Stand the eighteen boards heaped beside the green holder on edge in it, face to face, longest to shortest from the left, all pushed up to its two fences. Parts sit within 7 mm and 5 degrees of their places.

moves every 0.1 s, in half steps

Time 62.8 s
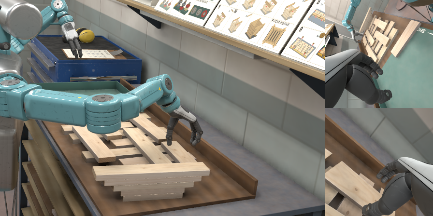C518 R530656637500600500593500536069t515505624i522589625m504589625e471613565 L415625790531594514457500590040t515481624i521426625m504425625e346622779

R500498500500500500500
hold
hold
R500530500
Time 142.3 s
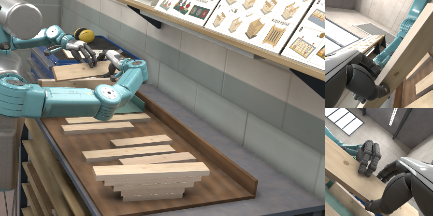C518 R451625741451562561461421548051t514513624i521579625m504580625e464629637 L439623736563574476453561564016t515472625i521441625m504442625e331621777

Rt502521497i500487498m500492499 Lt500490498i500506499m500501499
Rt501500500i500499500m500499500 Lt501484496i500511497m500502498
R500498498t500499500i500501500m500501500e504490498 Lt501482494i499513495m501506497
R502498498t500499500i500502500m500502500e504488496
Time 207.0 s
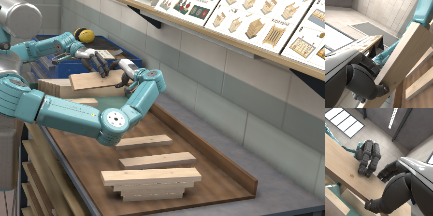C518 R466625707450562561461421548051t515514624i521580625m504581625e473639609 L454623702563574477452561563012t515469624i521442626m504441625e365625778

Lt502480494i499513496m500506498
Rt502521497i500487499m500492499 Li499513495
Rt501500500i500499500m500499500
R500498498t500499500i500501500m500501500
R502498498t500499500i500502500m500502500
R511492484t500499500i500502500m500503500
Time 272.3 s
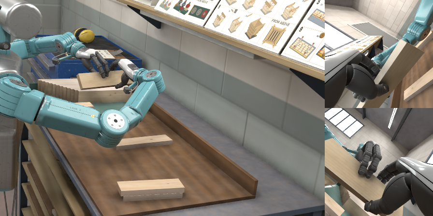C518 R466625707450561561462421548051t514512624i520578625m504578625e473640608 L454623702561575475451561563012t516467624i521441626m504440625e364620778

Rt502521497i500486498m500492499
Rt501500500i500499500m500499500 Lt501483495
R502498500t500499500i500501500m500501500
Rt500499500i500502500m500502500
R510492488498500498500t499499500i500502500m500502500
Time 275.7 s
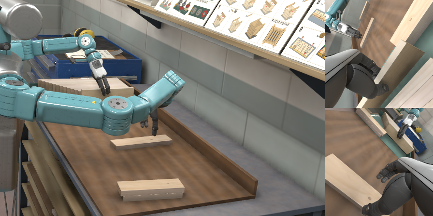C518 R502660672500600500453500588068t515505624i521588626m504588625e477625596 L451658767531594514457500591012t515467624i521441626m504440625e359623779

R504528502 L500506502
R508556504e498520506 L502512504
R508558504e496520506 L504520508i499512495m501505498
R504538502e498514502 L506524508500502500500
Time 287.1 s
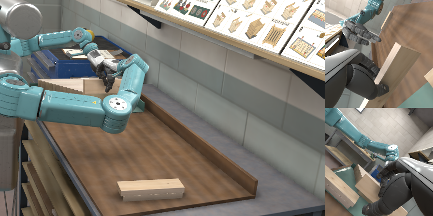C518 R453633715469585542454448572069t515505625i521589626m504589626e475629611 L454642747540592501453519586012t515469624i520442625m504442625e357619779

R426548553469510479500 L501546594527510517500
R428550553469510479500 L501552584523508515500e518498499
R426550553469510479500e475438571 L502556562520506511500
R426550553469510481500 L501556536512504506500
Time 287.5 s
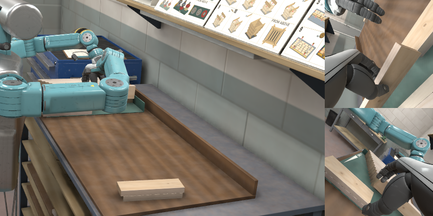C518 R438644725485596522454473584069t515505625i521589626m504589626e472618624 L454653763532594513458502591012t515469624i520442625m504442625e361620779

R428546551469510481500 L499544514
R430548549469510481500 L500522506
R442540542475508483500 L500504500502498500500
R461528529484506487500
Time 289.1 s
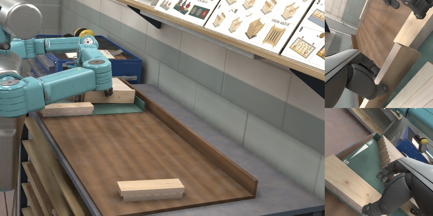C518 R424655736500600500458500591069t515505625i521589626m504589626e456608646 L454658764531594515457500590012t515469624i520442625m504442625e362621779

R502530500 L500510502502502496500
R504556500e504524500 L502522506504504494500
R504556500e504524498 L506526508504504494500
R502536500e502516500 L508522508502502494500
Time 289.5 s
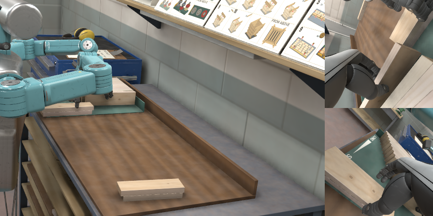C518 R424663736500600500458500591069t515505625i521589626m504589626e457612646 L455661765534593516459499591012t515469624i520442625m504442625e361623779

R500518500 L510514506
L512506506
R500502500
hold
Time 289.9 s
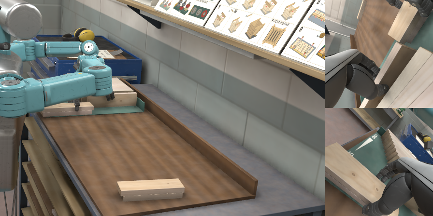C518 R424665736500600500458500591069t515505625i521589626m504589626e457613646 L456663766535592516459500591012t516469624i520442625m504442625e362623779

hold
hold
Rt500504500i500496500m500495500
R502502500
Rt500504500i500496500m500495500 Lt499483495i500510497
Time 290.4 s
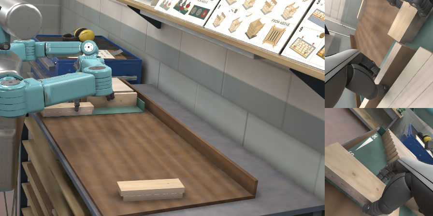C518 R424666736500600500458500591062t515508625i521585626m504584626e457613646 L456663766535592516459500591012t516469624i521442625m504442625e362623779

Rt500504500i500495500m500495500
Rt500504500i500495500m500494500
Rt500504500i500495500m500494499
Rt500499500i500495500m500499499
Rt500506500m500497499
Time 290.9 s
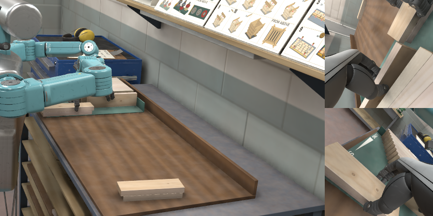C518 R424666736500600500458500591056t515509625i521580626m504580625e457614646 L456663766535592516459500591012t516469624i521442626m504442625e362623779

Rt501522497i499488498m500493498
Rt502537492i499479496m500488497
Rt503540490i499476495m500486497 Lm501507496
Rt503541489i499474494m500484497
hold
Rm500484496
hold
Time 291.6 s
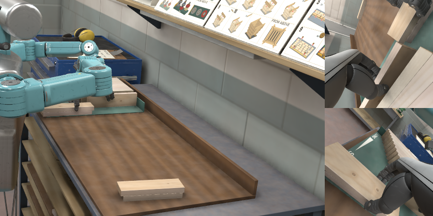C518 R424666736500600500458500591051t515512625i520579625m504579625e457614646 L456663766535592516459500591012t516469624i521442626m505442625e362623779

Lt499491497i500505498m500504498
R500496500 L502498504t500501500i500501500m500501500
R506478496502498502500 L502496504506498500500i500499500m500499500
R514448491506498504500 L502494500516494505500t500501500i500498500m500498500
R529430477514496509500 L502494494524490511500t500501500i500497500m500497500
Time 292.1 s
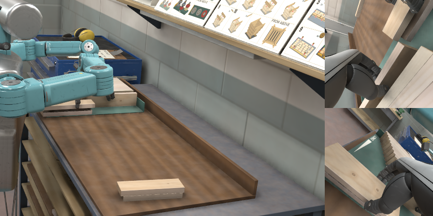C518 R426661735499600502458498591051t515512625i520579625m504579625e459612644 L456662766534592522458494590016t516471625i522440626m505440625e362622779

R545432462521494515500 L504492490529486515500t500502500i500497500m500497500
R560442452527492519500e559522412 L506494490531484517500t499508500i500490500m500491500
R566450446531490521500e553538408 L508494490531484515500t499512500i500486500m500486500
R566456446531490521500 L506492490531484515500t500516500i500483500m500483500
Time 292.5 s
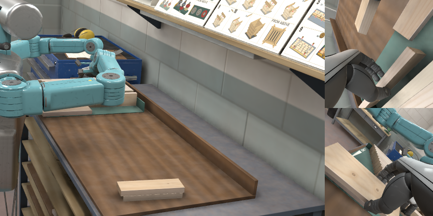C518 R437647726486597521454475585051t515512625i520579625m504579625e470616627 L457661766520587544450470581031t515478625i522431626m505431625e369618778

R566458446531490519500 L504492490531484517500t500515500i500484500m500483500
R568458446531490521500 L504496492531484517500t500509500
R568458446531490521500 L504500494531486517500
R568460448531490521500 L504504496531486517500
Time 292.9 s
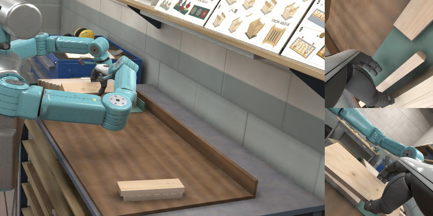C518 R450638715471586541454449573051t515512625i520579625m504579625e475629611 L457660765504576565447446566061t515491625i522416626m505415625e379614774

R566460448531490521500 L502510500531486517500
R564460450531490521500e497538470 L500512502527486515500
R562462452529490519500 L498510504520490511500
R552468460523492517500 L496508506510494506500e512492492
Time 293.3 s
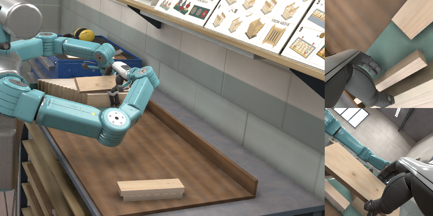C518 R464628705456569557458428556051t515512625i520579625m504579625e474638604 L457661766489561578448430548062t515491625i522415626m505415625e387613770

R535478473516494513500 L494508508
R519486487510496506500 L494506512500500502500
R506494496 L493504522
L495502526
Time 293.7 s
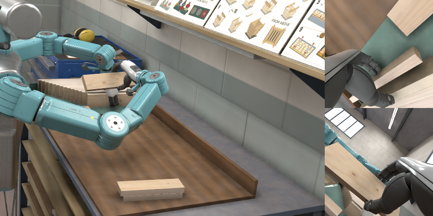C518 R469625701451562561461421548051t515512625i520579625m504579625e473640604 L455662769488560579449428547062t515491625i522415626m505415625e387612770

R500500500 L495500528
L495500524
L495500520m499500500
L497500514
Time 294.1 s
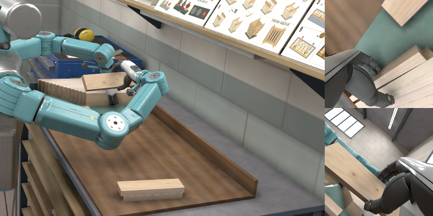C518 R469625701451562561461421548051t515512625i520579625m504579625e473640604 L455662774488560579449428547062t515491625i522415626m504414625e384613772

hold
Rt502541488 Li499500500
hold
hold
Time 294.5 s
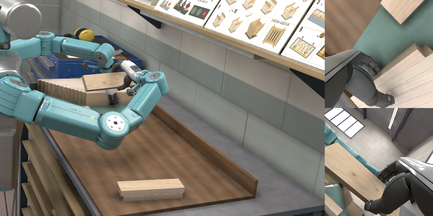C518 R469625701451562561461421548051t514512625i520579625m504579625e474640604 L454662774488560579449428547062t515491625i521414626m504414625e384613772

L499482484496500498500t500496500i500499500
L495464466490500494500t500490500
L489454460482500487500t500500499
L481456461477502483500t500498500i500504500m500503500
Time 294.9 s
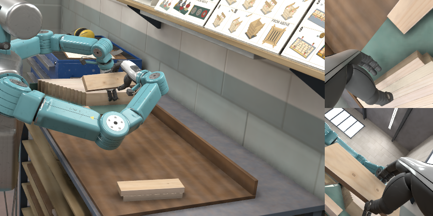C518 R469625701451562561461421548051t514512624i520579625m504579625e473640604 L453656768491566574446434552057t515486625i521414626m504414625e382611773

L475458465473502479500i500501500m500502500
L473458465469502477500t500496500i500506500m500507500
L473458465469502477500t500496500i500510500m500505500
L475458465469502479500m500505500
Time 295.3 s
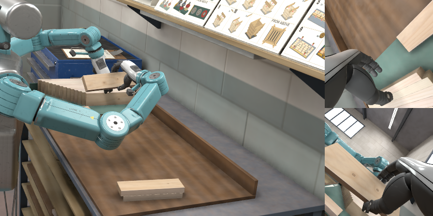C518 R469625701451562561461421548051t514512624i520579625m504579625e473640604 L449648760504581559438456565050t515485625i521420626m504420625e370611777

L475460463469504479500t500496500i500505500m500505500
L477460461469504479500t500499500i500502500m500501500e444498510
L482460457469502479500t501492499i500507499m500503500
L488460454469502479500t500500499i500501500m500501500
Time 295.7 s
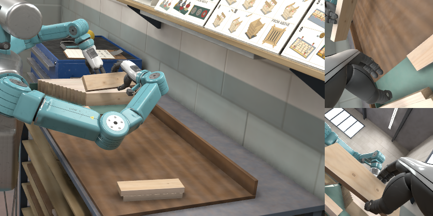C518 R469625701451562561461421548051t514512624i520579625m504579625e473640604 L444639751519590539434482573041t515481624i521427626m504423625e359611779

L492462450469502477500t500494499i500504499m500504499
L496460446469502477500t499502500i500497500m500501500
L500458440469504477500
L504460436469504479500
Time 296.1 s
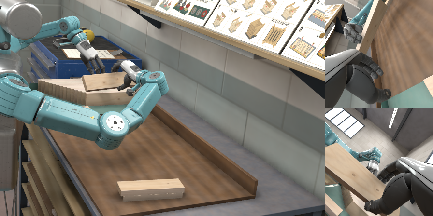C518 R469625701451562561461421548051t514512624i520579625m504579625e473640604 L444631738535592518435511575038t515479624i521427625m504426625e353612779

L508460434469504479500
L511460430467504477500
L513460428469502477500
R498500504 L513460428469502477500
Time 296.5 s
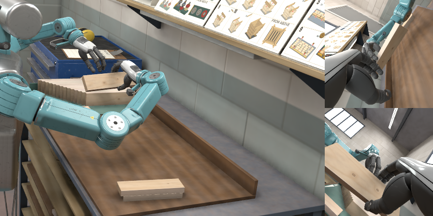C518 R469625701451562561461421548051t514512624i520579625m504579625e473640604 L447622723550586496440538571039t515480624i521426625m504425625e353613779

R489500522 L511462430471504479500e510500500
R483500537 L508466438473504479500e508498500
R485500531 L508474454479502483500
L505484470486502489500
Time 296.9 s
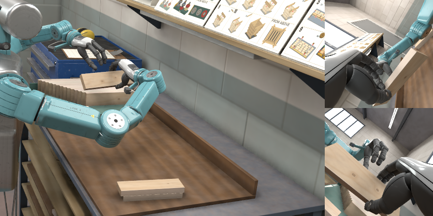C518 R466625707451562561461421548051t514512624i520579625m504579625e473640609 L449614710561576479449559563039t515480624i521426625m504425625e355613779

R500498500 L503492484
L500498496498500498500
hold
hold
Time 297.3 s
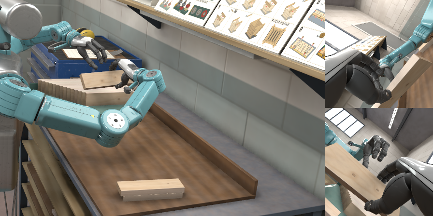C518 R466625707451562561461421548051t514512624i520579625m504579625e473640609 L449613707563574477450561561039t515480624i521426625m504425625e356614779

hold
L504508494t500496500i500505500m500505500
L508520488
L517534481i500505500m500505500
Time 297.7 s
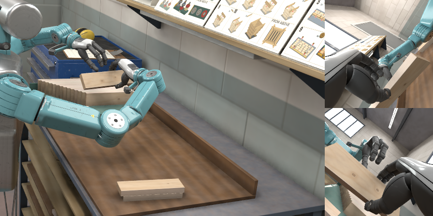C518 R466625707451562561461421548051t514512624i520579625m504579625e473640609 L451616706563574477450561561032t515477624i521430625m504430625e357614779

L523544475t500497500i500505500m500505500
L519538479500502500500t500497500i500505500m500505500
L513526484i500505500m500505500
L506512492t500497500i500505500m500505500
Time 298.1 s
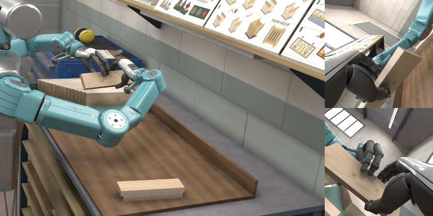C518 R466625707451562561461421548051t514512624i520579625m504579625e473640609 L454623702563574476451561562023t515474624i521436625m504435625e363617779

Lt500497500i500505500m500505500
Lt500497500i500505500m500505500
Lt500496500i500505500m500505500
Lt500496500i500505500m500505500
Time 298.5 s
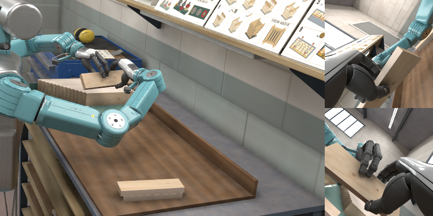C518 R466625707451562561461421548051t514512624i520579625m504579625e473640609 L454623702563574476451561562015t515471624i521442626m504441625e363618779

Rt504540489m500485497 Lt500501500i500502500m500505500
Lt500496499i500503499m500501499
Lt501489497i500506497m501502498
Lt502482495i499510496m501504497
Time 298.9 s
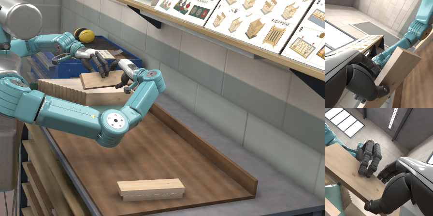C518 R466625707451562561461421548051t515512625i520579625m503579626e473640609 L454623702563574476451561562013t515471624i521443625m504442625e363618779

Rt501521497i500487498m501492499 Lt502483495
Rt499500500i500499500m500499500 Lt501483495i499511496m500505498
R502498498t500499500i500501500m500501500
Rt500499500i500502500m500502500
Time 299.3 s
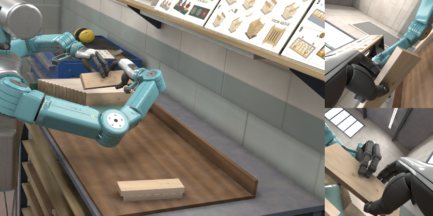C518 R466625707451562561461421548056t514509625i520580625m503580626e473640609 L454623702563574476451561562012t515470624i521443625m504442625e363618779

R506492492t500499500i500502500m500502500 Lm500506498
R517482483t500498500i500503500m500503500
R525474477t500493499i500508500m500508499 L500500502
R527472475t501494500 L500502504
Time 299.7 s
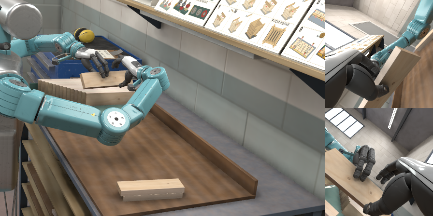C518 R470621703451562561461421548065t514505624i520586626m503586626e474638607 L454623702563574476451561562012t515470624i521443625m504443625e363618779

R521478479t501497500i501504500m500504500 L501508516504502502500
R510490490 L503520534510504506500
Rt500502500m501500500 L504532556516506511500
L505544578522508513500
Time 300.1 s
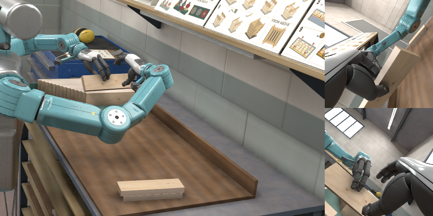C518 R472619701451562561461421548069t515504624i521588626m504588625e474636607 L455629711558579481450553568012t515470624i521443625m504443625e360617779

R494504504498500500500 L505550588525510515500
R486510509494502496500 L505552590527512517500
R469524523486504491500e502490496 L505552590527512517500
R451536536479506485500 L505552590525510515500
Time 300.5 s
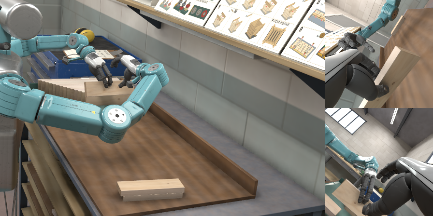C518 R467623704455568557459427554068t515505624i521588626m504588625e475635606 L456640731547588492451533581012t515470624i521443625m504443625e358619779

R436546546471508483500 L505554592527510517500
R430552549469510481500 L507554592527510517500
R430554551469510479500 L507554588527510517500e522498497
R428554551469510479500 L505552586525510515500e522496497
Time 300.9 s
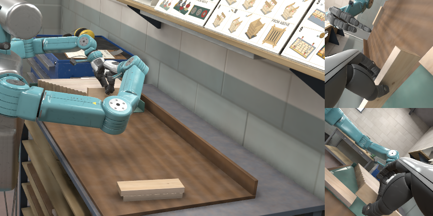C518 R453634715469585542454448572068t515505624i521588626m504588625e475629610 L457652751536593506455511589012t515470624i521443625m504443626e361620779

R426554553469510479500 L503540572522508513500
R428556553469510481500e486444562 L502530550516504509500
R428556553469510481500 L503516526510502504500
R428556553469510479500
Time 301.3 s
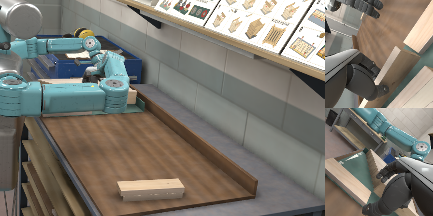C518 R438647725484596522454473585068t515505624i521588626m504588625e472618623 L457658760531594514458501591012t515470624i521443625m504443626e364621778

R428554553469510479500 L500500502
R432552552471510481500
R442544542477508483500
R461530529482506487500
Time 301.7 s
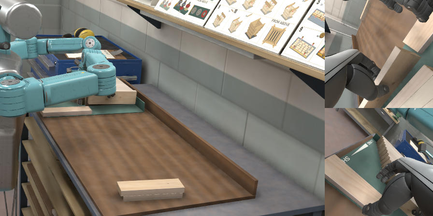C518 R426657734498600503457497590068t515505624i521588626m504588625e460611642 L457658760531594514458500591012t515470624i521443625m504443626e364620778

R477516515490502494500
R492506506
R498502502
hold
hold
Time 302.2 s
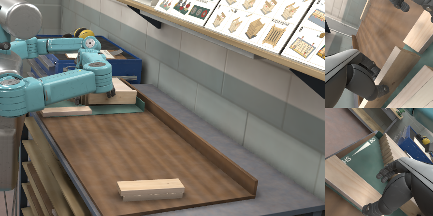C518 R424659736500600500458500591068t515505624i521588626m504588625e457610646 L457658760531594514458500591012t515470624i521443625m504443626e364620778

R500528500500502500500e502506498 L500506502
R500556498e504528500 L502514504502500498500
R500556498e504544500 L504522506502500496500
R500538500 L504524504502500494500
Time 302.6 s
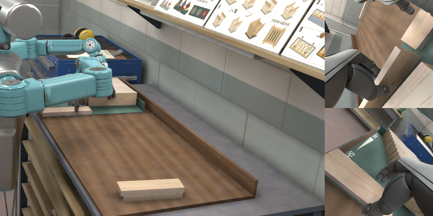C518 R424667735500600500458500591068t515505624i521588626m504588625e457615646 L457661761532593515458500591012t515470624i521443625m504443626e364622778

R500518500 L508518506
L510510506
L510504504
L508502502
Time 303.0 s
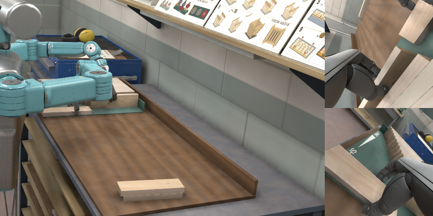C518 R424670735500600500459500591068t515505624i521588626m504588625e457617646 L459663762534593516457500591012t515470624i521443625m504443625e365623778

R500500500 Lt503484495i500510496m500506497
hold
hold
R500502500t500505500i500496500m500495500
hold
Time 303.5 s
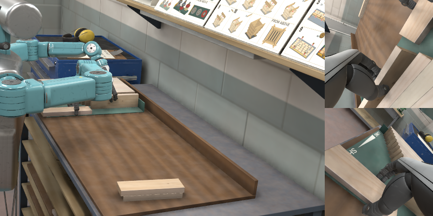C518 R424670735500600500459500591067t515506624i521587626m504588625e457617646 L459663762534593516458500591012t516470624i521443625m504443625e365623778

R502502500t500505500i500496500m500495500
Rt500504500i500495500m500495500
Rt500504500m500495500
Rt500504500i500495500m500495500
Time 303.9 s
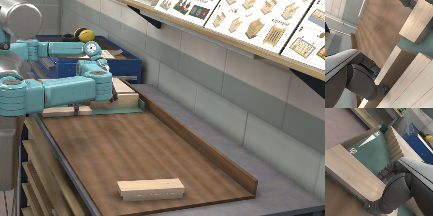C518 R424670735500600500458500591056t515511624i521582626m504581625e457618646 L459663762534593516458500591012t516470624i522443625m504443625e365623778

Rt500501500i500499500m499500500
Rt501515499i499491499m500496499
Rt502530494i499482497m500491498
Rt503540490i499475495m500487497
Rm500486497
Rt503539489i499473494m500484496
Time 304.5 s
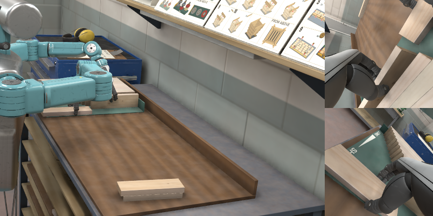C518 R424670735500600500458500591051t515514624i521580625m504580625e457618646 L459663762534593516458500591012t516470624i522443625m504443625e365623778

hold
Lt501484495
hold
L502502504t500492498i499505499m500503499
R500496502 L502498506t501500500i500501500m500501500
R504478496504500502500 L500496506506498502500t500501500i500499500m500499500
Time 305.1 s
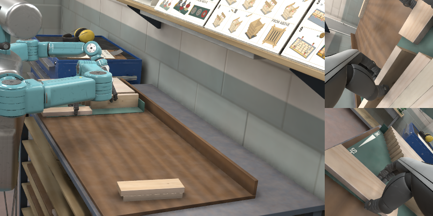C518 R424670735500600500459500591051t515514625i520580625m503580625e457617646 L459663763534593516458500591013t516471624i521442626m503442626e365623778

R514446489508498504500 L502496500514494507500t500502500i500499500m500498500
R531428473514496509500 L502494496524490511500t499502500i500498500
R548428458522494513500 L504492492530486513500t499503500i500498500m500498500
R562436448527492517500 L506494490531484515500t499508500i500489500m500489500
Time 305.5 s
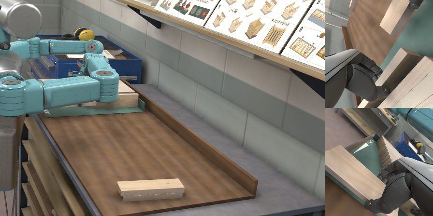C518 R430657731494599510456488589051t515514625i520580625m503580625e465616636 L459662763526591532452484586018t516473624i522440626m503440626e368620778

R570446443529490521500t502540488 L506494490531486517500t499513500i500484500m500484500
R570450441531490521500e542548405 L506492490531486517500t499516500i500481500m501481500e543468486
R570452441531490521500e529550413 L506492492531486517500t500515500i500483500m501483500
R570452443531490521500e517554425 L504494492533486517500t500509500
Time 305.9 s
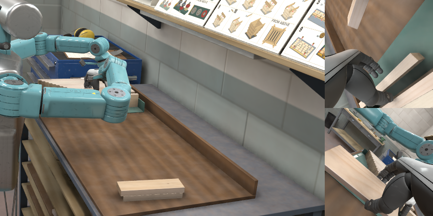C518 R444645719479593532454462580051t515514625i520580625m503580625e474625616 L460660762511583554447459574054t515489624i522420626m504420626e377614775

R570454443531488521500e508556436 L504498492533486517500t500503500
R570452443531488521500 L502504496531486517500
R570452443531490521500 L502510500531486515500
R568454444531490521500 L500512502528488513500
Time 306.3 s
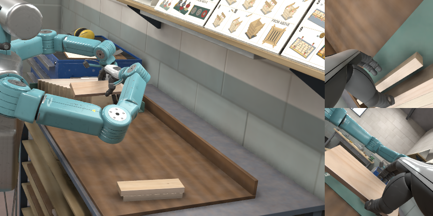C518 R458634707463579550456438565051t515514625i520580625m503580625e475636604 L460660762495568573447436556062t515492624i522415626m504414626e388610770

R564458446529490519500 L498512504520492511500
R554464456525492517500 L496510506512496508500
R537474471518494513500 L494508508
R521486485510496508500 L494506512
